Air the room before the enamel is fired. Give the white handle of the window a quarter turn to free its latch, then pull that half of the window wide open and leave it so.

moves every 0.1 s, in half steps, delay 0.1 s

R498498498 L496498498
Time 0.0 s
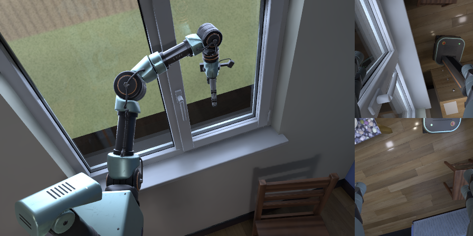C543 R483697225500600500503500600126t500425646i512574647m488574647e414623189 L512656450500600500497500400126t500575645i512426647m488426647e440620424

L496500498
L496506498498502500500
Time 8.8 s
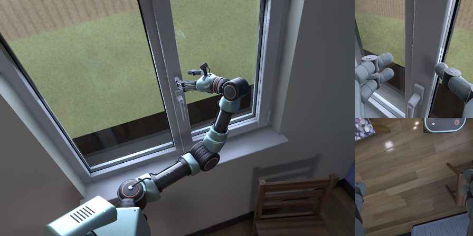C543 R483726225500600500503500600126t500425646i512574647m488574647e415651187 L485642460426513566566500575056t500537645i512464646m488464646e496704409

R496542500e500540504 L496540500e502542498
R496542500e500542502 L496542498e502544498
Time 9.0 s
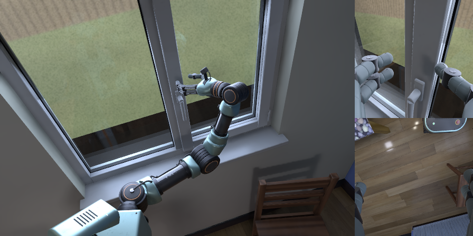C543 R483731225500600500503500600126t500425646i512574647m488574647e415655187 L485646460426513566566500575056t500537645i512464646m488464646e496709409

R496542498e502542502 L498544498e502544498
R498544498e502542500 L498544500e500546500
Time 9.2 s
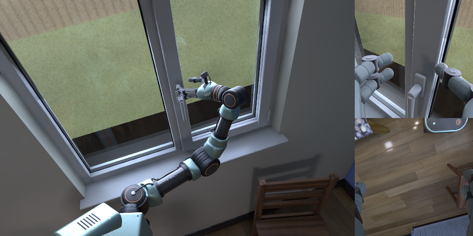C543 R483735225500600500503500600126t500425646i512574647m488574647e415660187 L485651459426513566566500575056t500537645i512464646m488464646e496713409

R498542498e502540502 L498542500e500542498
R498544500e502542500 L496542500e500544500
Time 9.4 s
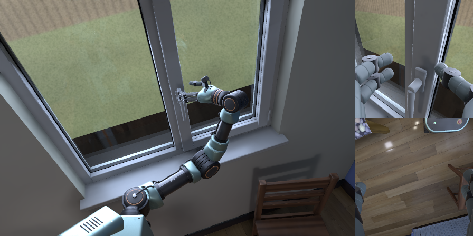C543 R483740225500600500503500600126t500425646i512574647m488574647e415664187 L485656460426513566566500575056t500537645i512464646m488464646e496718409

R498540500e500540502 L496540500e502542498
R496542500e500542502 L496542500e500544498
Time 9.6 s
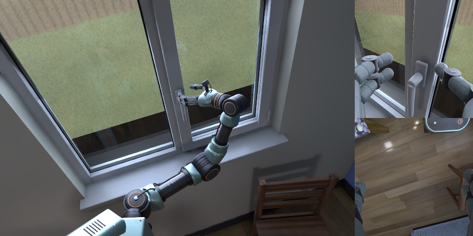C543 R483744225500600500503500600126t500425646i512574647m488574647e415669187 L485660460426513566566500575056t500537645i512464646m488464646e496722409

R496540498e500540502 L496542500e502544498
R496544500e502542502 L498542498e502544498
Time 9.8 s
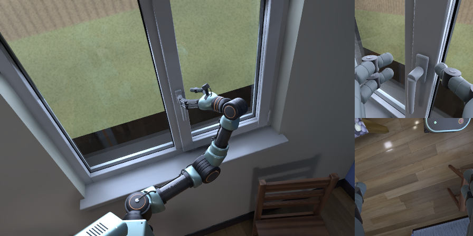C543 R483749225500600500503500600126t500425646i512574647m488574647e415673187 L485665460426513566566500575056t500537645i512464646m488464646e496727409

R498540500e502540502 L498540498e502542498
R498540500e502538502 L498538500e502540498
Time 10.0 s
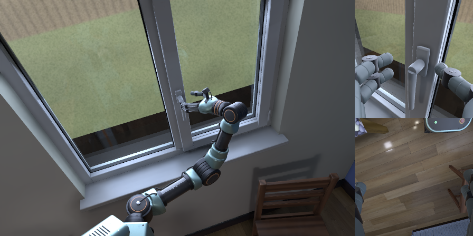C543 R483753225500600500503500600126t500425646i512574647m488574647e415678187 L485669459426513566566500575056t500537645i512464646m488464646e496732409

R498540498e502540502 L496540500e500542500
R498540498e500540502 L496540500e500542498
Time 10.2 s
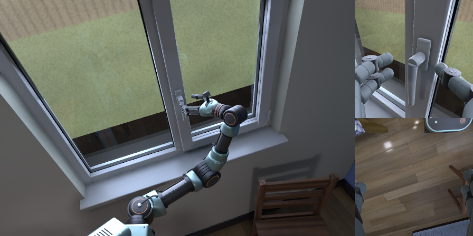C543 R483757225500600500503500600126t500425646i512574647m488574647e415682187 L485673459426513566566500575056t500537645i512464646m488464646e496736409

R498540500e500540502 L496540500e502542498
R498542500e502540502 L498542500e500544498
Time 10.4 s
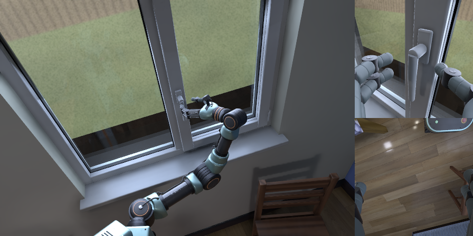C543 R483762225500600500503500600126t500425646i512574647m488574647e415687187 L485678460426513566566500575056t500537645i512464646m488464646e496740409

R496542500e500540502 L498542500e500544498
R496536500e498536508 L498536500e502538496
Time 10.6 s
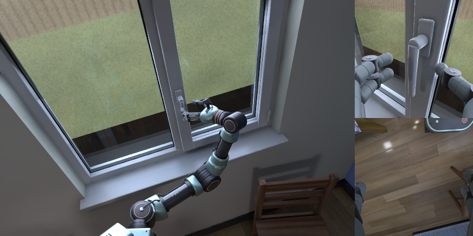C543 R483766225500600500503500600126t500425646i512574647m488574647e415691187 L485682460426513566566500575056t500537645i512464646m488464646e496744409

R498526498e495526512 L496526498e504528494
R498516498e497516510 L496516498e504518496
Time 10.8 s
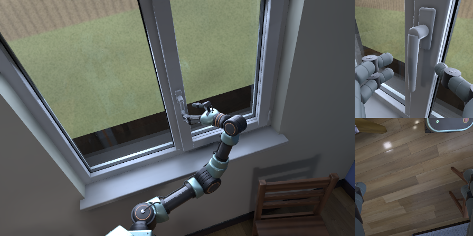C543 R483770225500600500503500600126t500425646i512574647m488574647e415695188 L485686460426513566566500575056t500537645i512464646m488464646e496749408

hold
hold
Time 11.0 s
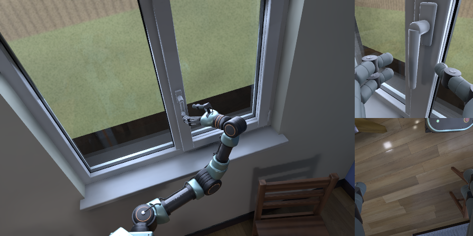C543 R483771225500600500503500600126t500425646i512574647m488574647e414697189 L485687459426513566566500575056t500537645i512464646m488464646e496750408

hold
hold
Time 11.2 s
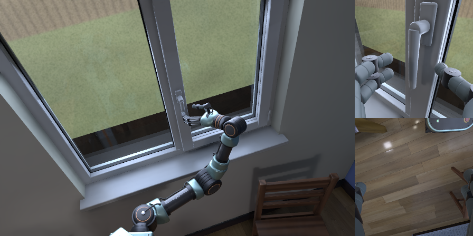C543 R483771225500600500503500600126t500425646i512574647m488574647e414697189 L485687459426513566566500575056t500537645i512464646m488464646e496751408

hold
L490512507504500504500t500498500i500501500m500501500
L485524513506500508500t500495500i500505500m500505500
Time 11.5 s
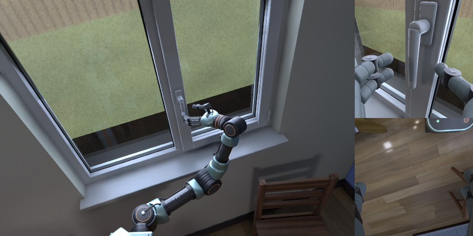C543 R483771225500600500503500600126t500425646i512574647m488574647e414697189 L485687459426513566566500575056t500537645i512464646m488464646e496751408

L481536517509500510500
L481540519508500508500t500495500i500505500m500505500
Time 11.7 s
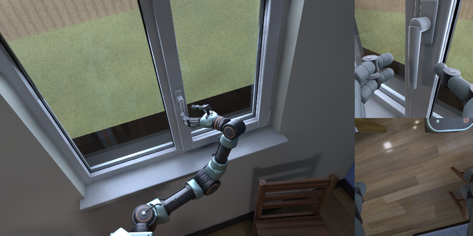C543 R483771225500600500503500600126t500425646i512574647m488574647e414697188 L484689460426509566566500575053t500535646i512465646m488465646e494755411

L477534519508500508500t500495500i500505500m500505500
L473524521506500508500t500495500i500505500m500505500
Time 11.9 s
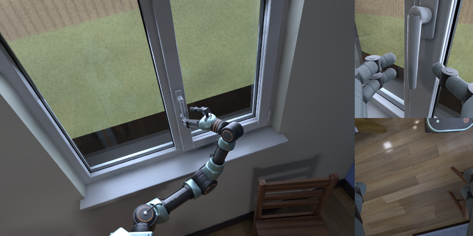C543 R483771225500600500503500600126t500425646i512574647m488574647e414697188 L482694462425505566567500575047t500532646i512469646m488469646e491761415

L471512522506500506500t500495500i500505500m500505500
L475504517t500495500i500505500m500505500
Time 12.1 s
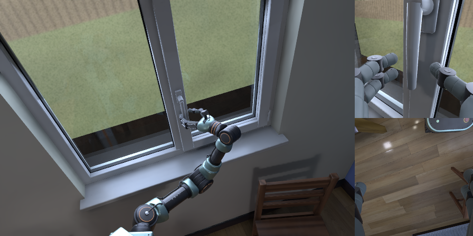C543 R483771225500600500503500600126t500425646i512574647m488574647e414697188 L480696465425501567567500575041t500529646i512471646m488471646e486765420

L483500511t500495500i500505500m500505500
L490498505500500500500t500495500i500505500m500505500
